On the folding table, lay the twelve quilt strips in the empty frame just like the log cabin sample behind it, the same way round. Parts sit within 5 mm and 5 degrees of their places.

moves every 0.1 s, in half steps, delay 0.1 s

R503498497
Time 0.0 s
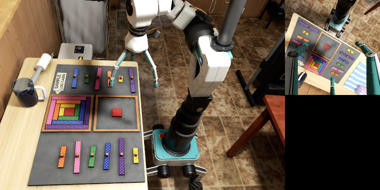C550 R511660404500600500507500400175t500404700i583548700m417548700e498602493

B499503500
B495512500
B490524500
B485536500
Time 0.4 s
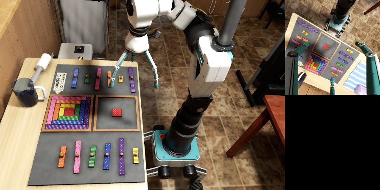C550 R512660403500600499507499400175t500404700i583548700m417548700e498602491

B481546500
B478553500
B477557500
R502498499 B476558501
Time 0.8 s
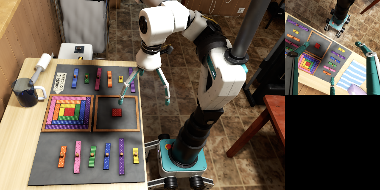C550 R524660377500600500507500400175t500404700i583548700m417548700e510602464

B476557501
B477554500
B479548500
B482541500
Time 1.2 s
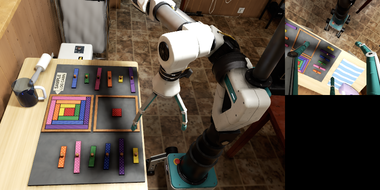C550 R535660357500600500507500400175t500404700i583548700m417548700e519602448

B487532500
B492521500
hold
hold
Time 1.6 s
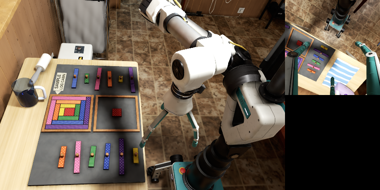C550 R540660344500600501507501400175t500404700i583548700m417548700e527602436

hold
hold
hold
hold
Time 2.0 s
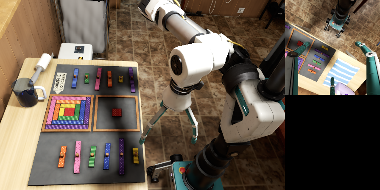C550 R540660347500600499507499400175t500404700i583548700m417548700e527602436

hold
hold
hold
hold
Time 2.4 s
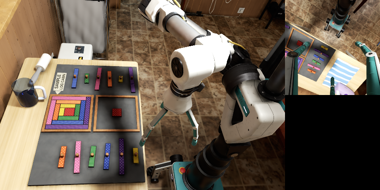C550 R540660346500600500507500400175t500404700i583548700m417548700e527602435

R500502506t500502500i498499500m502499500
R495508518500498500500t500508500i493496500m507496500
R486522550500494500500t500512500i490494500m510494500
R474538585500490500500t500511500i490495500m510495500
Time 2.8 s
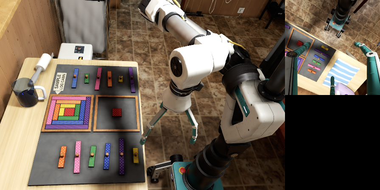C550 R540660347500600500508500400167t500410700i578545700m422545700e526603436

R462554622501484502500t500511500i491495500m509495500
R453566648501482502500t500511500i490495500m509495500
R451574661500480500500t500511500i491494500m509494500e538588666
R449576666502480499500t500511500i491494500m509494500e555588667
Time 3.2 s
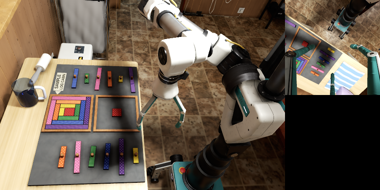C550 R533669366500600499516499401138t500425700i565538700m435538700e527612453

R449578668502480499500t500511500i491494500m509494500
R449578668502480501500t500511500i490495500m510495500
R449578668502480501500t500511500i490495500m510495500
R449578668502478501500t500511500i490495500m510495500
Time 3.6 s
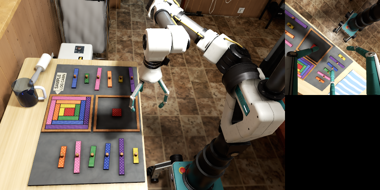C550 R524681393500600499526499404109t500440700i553531700m447531700e536626479

R447578669502478501500t500511500i490494500m510494500
R448578671502478501500t500512500i490494500m510494500
R448576671502480501500t500512500i490494500m510494500
R448576671502480501500t500512500i490494500m510494500e618542577
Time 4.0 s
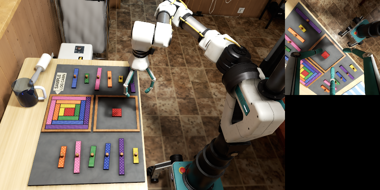C550 R515694420501600499538499407080t500455700i540524700m459524700e553639498

R448576671502480501500t500512500i490494500m510494500e612530564
R448576671502480501500t500512500i489494500m511494500
R449576666502480501500t500512500i489494500m511494500
R451576660502480501500t500506500i495497500m509495500
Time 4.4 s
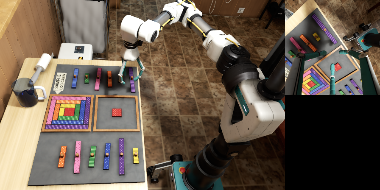C550 R506706446501600499547499412049t500471700i527516700m472516700e570644509

R460578636502482501500t500504500i495497500
R470576606503486503500t500504499i495497499m504498499
R483570566t500508498i490494497m508495497
R492560534t500499500i499499500m500499500
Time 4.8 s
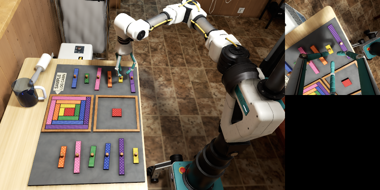C550 R500719467501600500555499416032t500478699i520512699m480512699e579647513

R497544511501498502500t500497501m498501501
R501528502
hold
hold
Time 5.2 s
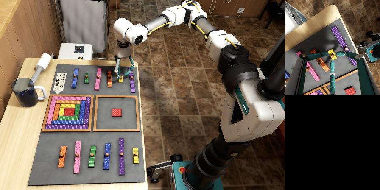C550 R499726470500600500556500417033t500477700i520511700m480511700e580649513

hold
hold
R501498498
hold
R503496495
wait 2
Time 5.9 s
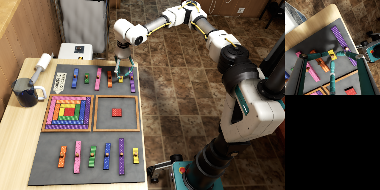C550 R499727470500600500556500417033t500477700i520511700m480511700e580649513

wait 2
R500498494500504500500t500506500i496497500m504497500
R497500490500508500500
R497508490500510500500t500506500i495498500m505498500
R500516494t500506500i495498500m505498500
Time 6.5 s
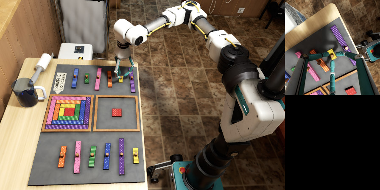C550 R499727469500600500555500416025t500482700i517509700m483509700e580649513

R501522496t500506500i495498500m505498500
R501520498t500506500i496497500m504497500
R501514498t500506500i496497500m504497500
Rt500506500i496497500m504497500
